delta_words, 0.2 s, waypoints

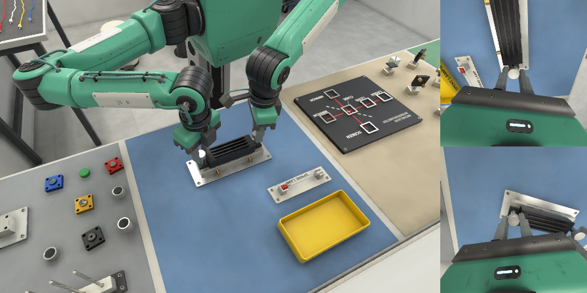R -57 522 386, 0 100 1, 64 -1 76, 25. L 96 522 454, 0 100 0, -12 0 99, 25. Base. Camera 606, -1 79 62, 100 1 0

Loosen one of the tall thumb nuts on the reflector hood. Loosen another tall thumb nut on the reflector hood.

R right 0 tipaway 0 close 4 L right 1 tipaway 0 close 4 B500500500
